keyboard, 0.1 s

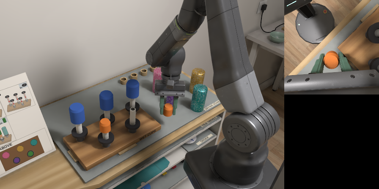R 125 749 858, 0 97 -26, -100 0 2, 37. Base. Camera 839, 2 62 79, 100 -3 0

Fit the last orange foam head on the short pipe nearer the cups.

> a13 r16 s3 x1
